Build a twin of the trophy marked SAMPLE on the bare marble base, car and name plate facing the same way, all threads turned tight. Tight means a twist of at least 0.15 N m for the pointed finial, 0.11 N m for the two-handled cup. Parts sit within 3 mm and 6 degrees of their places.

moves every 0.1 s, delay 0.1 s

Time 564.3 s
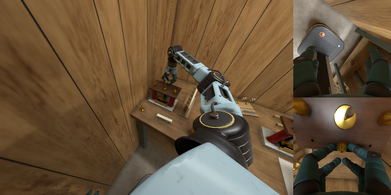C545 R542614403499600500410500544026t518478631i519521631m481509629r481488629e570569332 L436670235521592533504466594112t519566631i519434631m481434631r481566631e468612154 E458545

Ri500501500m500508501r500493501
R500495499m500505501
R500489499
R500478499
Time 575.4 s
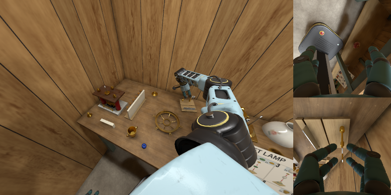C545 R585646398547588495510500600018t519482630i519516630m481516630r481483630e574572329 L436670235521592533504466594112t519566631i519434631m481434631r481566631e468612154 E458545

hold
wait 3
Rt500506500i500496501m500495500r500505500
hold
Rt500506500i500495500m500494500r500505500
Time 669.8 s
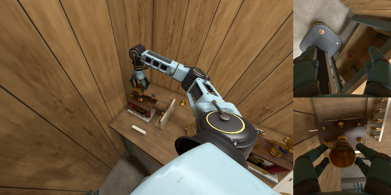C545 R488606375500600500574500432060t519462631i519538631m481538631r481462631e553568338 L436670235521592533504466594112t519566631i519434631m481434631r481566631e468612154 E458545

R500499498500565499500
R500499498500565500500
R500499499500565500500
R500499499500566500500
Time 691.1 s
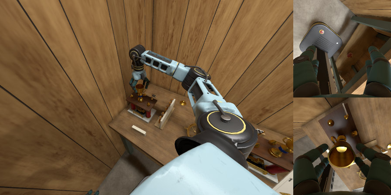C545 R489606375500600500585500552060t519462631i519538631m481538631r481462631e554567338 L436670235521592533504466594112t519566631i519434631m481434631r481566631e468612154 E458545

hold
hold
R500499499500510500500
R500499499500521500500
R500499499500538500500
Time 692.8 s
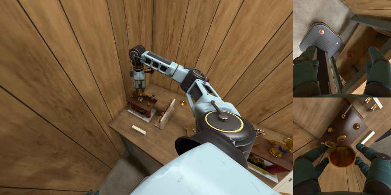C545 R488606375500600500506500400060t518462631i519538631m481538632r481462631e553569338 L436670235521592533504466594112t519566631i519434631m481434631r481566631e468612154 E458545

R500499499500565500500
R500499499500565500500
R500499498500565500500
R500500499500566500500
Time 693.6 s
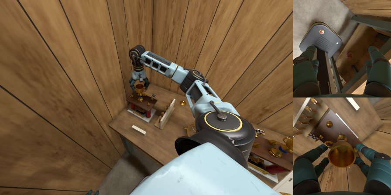C545 R488606375500600500401500483060t518462631i519538631m481538631r481462631e552571338 L436670235521592533504466594112t519566631i519434631m481434631r481566631e468612154 E458545

hold
hold
Rm500500501
R500499499500497500500
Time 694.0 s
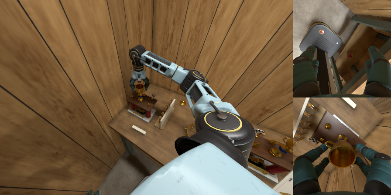C545 R488606375500600500400500490060t518462631i519538631m481538631r481462631e552571338 L436670235521592533504466594112t519566631i519434631m481434631r481566631e468612154 E458545

R500498499500491500500
R500496499500479500500
R500493498500465500500
R500491498500452500500
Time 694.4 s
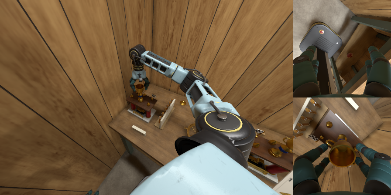C545 R488606375500600500403500477060t518462631i519538631m481538631r481462631e552570338 L436670235521592533504466594112t519566631i519434631m481434631r481566631e468612154 E458545

R500489498500442500500
R500488499500436500500
R500490499500433500500
R500492499500432500500
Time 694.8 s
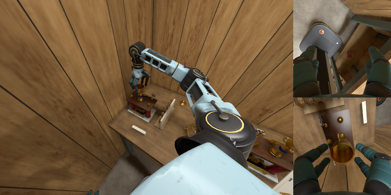C545 R488602375500600500438500422060t518462631i519538631m481538631r481462631e552569338 L436670235521592533504466594112t519566631i519434631m481434631r481566631e468612154 E458545

R500496498500432500500
R501498498500432500500
R500498498501433500500
R500499499501433500500
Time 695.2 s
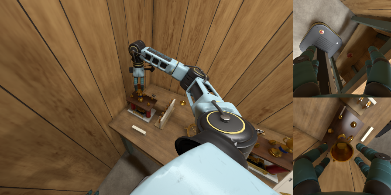C545 R488601375500600499512499401060t518462631i519538631m481538631r481462631e552567338 L436670235521592533504466594112t519566631i519434631m481434631r481566631e468612154 E458545

R500499499500433500500
R501499499500433500500
R500499499500433500500
R500499499500433501500
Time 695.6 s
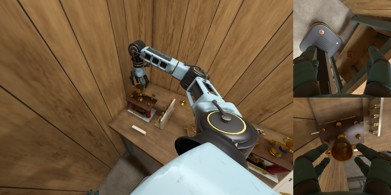C545 R488601375500600500578499438060t518462631i519538631m481538631r481462631e552566339 L436670235521592533504466594112t519566631i519434631m481434631r481566631e468612154 E458545

R500499498500432501500
R500501498500434501500
R501505498501438500500
R501510499501449500500
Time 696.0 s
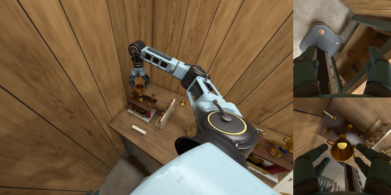C545 R488601375500600500599500511060t518462631i519538631m481538631r481462631e553566339 L436670235521592533504466594112t519566631i519434631m481434631r481566631e468612154 E458545

R501515499500463500500
R500514499500477500500
hold
hold
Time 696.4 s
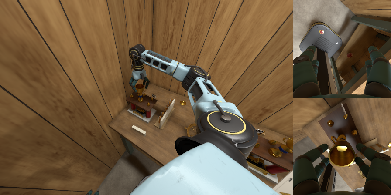C545 R488606375500600500586500551060t518462631i519538631m481538631r481462631e553566338 L436670235521592533504466594112t519566631i519434631m481434631r481566631e468612154 E458545

hold
hold
R500499499500510500500
R500499499500521500500
R500499499500538500500
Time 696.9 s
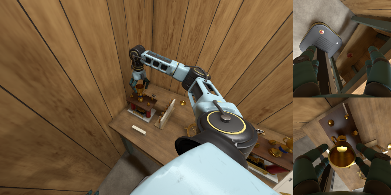C545 R488606375500600500586500550060t518462631i519538631m481538631r481462631e554567338 L436670235521592533504466594112t519566631i519434631m481434631r481566631e468612154 E458545

R500499498500552500500
R500499498500561500500
R500500498500564500500
R500500499500565500500
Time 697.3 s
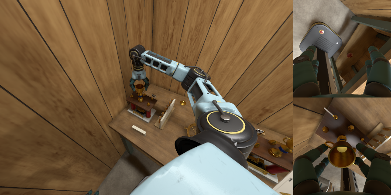C545 R488606375500600500600500500060t518462631i519538631m481538632r481462631e553567338 L436670235521592533504466594112t519566631i519434631m481434631r481566631e468612154 E458545

R500499499500565500500
R500499499500566500500m500500499
R500499499500566499500
R500499499500566499500
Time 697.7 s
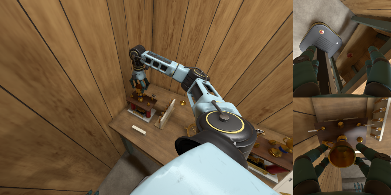C545 R488606375500600500573500432060t518462631i519538631m481538631r481462631e553568338 L436670235521592533504466594112t519566631i519434631m481434631r481566631e468612154 E458545

R500499499500565500500
R500499498500565500500
R501500498500565500500
R500499498500565500500e500500500
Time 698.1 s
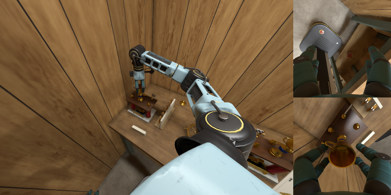C545 R488606375500600500506500400060t518462631i519538631m481539631r481462631e553569338 L436670235521592533504466594112t519566631i519434631m481434631r481566631e468612154 E458545

R500500499500565500500
R500499499500565500500
R501499499500566500500
R500499499500566500500
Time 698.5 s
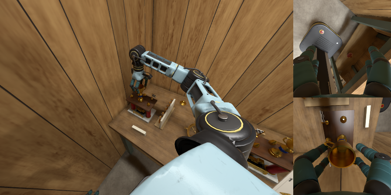C545 R488606375500600500436500424060t518462631i519538631m481539631r481462631e553570338 L436670235521592533504466594112t519566631i519434631m481434631r481566631e468612154 E458545

R500499499500562500500
R500500498500544500500
R500500498500524500500
hold
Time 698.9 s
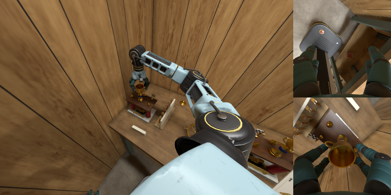C545 R488606375500600500401500483060t518462631i519538631m481539631r481462631e552571338 L436670235521592533504466594112t519566631i519434631m481434631r481566631e468612154 E458545

R500499499
hold
Rt500500501
R500498499500496500500
R500497499500491500500
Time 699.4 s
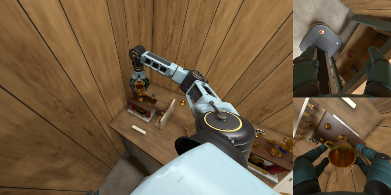C545 R488606375500600500400500491060t518462631i519538631m481539631r481462631e552571338 L436670235521592533504466594112t519566631i519434631m481434631r481566631e468612154 E458545

R501495498500479500500
R501493498500465500500
R501491498500451500500
R500489499500442500500
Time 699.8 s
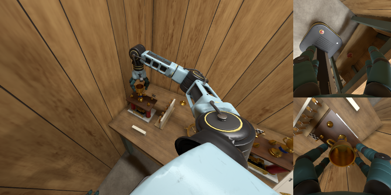C545 R488605375500600500404500471060t518462632i519538631m481539631r481462631e553570338 L436670235521592533504466594112t519566631i519434631m481434631r481566631e468612154 E458545

R500489499500436500500
R500490499500434500500
R500492499500432500500
R500495499500432500500
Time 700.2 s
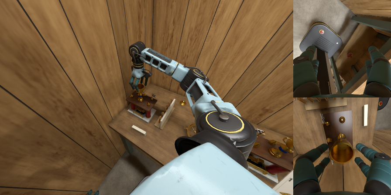C545 R488602375500600500446500416060t518462632i519538631m481539631r481462631e552568338 L436670235521592533504466594112t519566631i519434631m481434631r481566631e468612154 E458545

R500498499500432500500
R500499498501433500500
R500499498501433500500
R500499498501433500500
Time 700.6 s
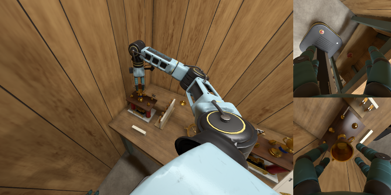C545 R488601375500600499522499402060t518462632i519538631m481539631r481462631e552567338 L436670235521592533504466594112t519566631i519434631m481434631r481566631e468612154 E458545

R500499499500433500500
R501499499500433500500
R501499499500433500500
R500499499500432501500
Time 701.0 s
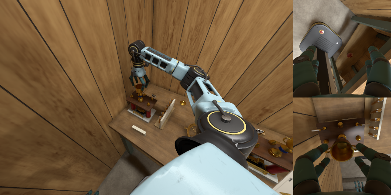C545 R488601375501600500584499446060t518462632i519538631m481539631r481462631e552566339 L436670235521592533504466594112t519566631i519434631m481434631r481566631e468612154 E458545

R500501499500434501500
R500505499500438500500
R501510498500449500500
R500514498500463500500
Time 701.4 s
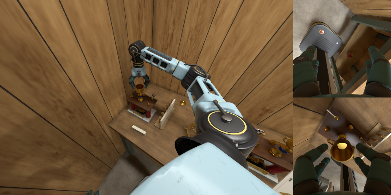C545 R488602375500600500598500519060t518462632i519538631m481539631r481462631e553566338 L436670235521592533504466594112t519566631i519434631m481434631r481566631e468612154 E458545

R500513499500477500500
R500508499
hold
hold
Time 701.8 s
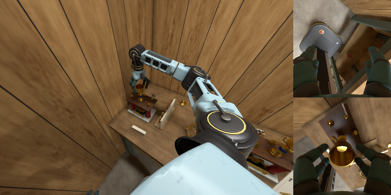C545 R488606375501600500586500552060t518462632i519538631m481539631r481462631e553567338 L436670235521592533504466594112t519566631i519434631m481434631r481566631e468612154 E458545

hold
R500499499500510500500
R500500499500521500500
R500500499500537500500
